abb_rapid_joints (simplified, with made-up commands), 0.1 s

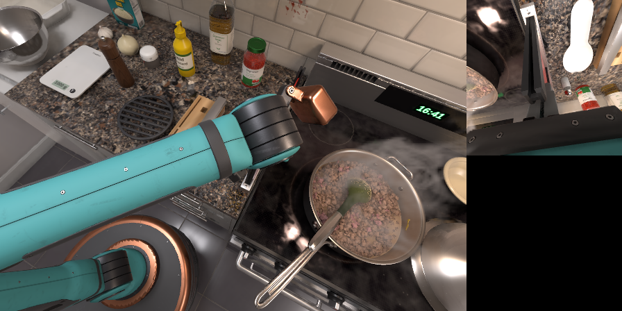R joints 38 -9 100 19 67 -42, 562 -309 1074, 48 0 -88, 1 100 0, 3. Camera 297 -329 1512, 40 15 -90, 45 -89 5
MoveAbsJ [38.1,-9.2,100.0,18.7,67.0,-41.6], v10, fine, tool0;
g_MoveTo 2.7;

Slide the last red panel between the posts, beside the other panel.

MoveAbsJ [38.1,-9.2,100.0,18.6,67.0,-41.6], v10, fine, tool0;
g_MoveTo 0.0;
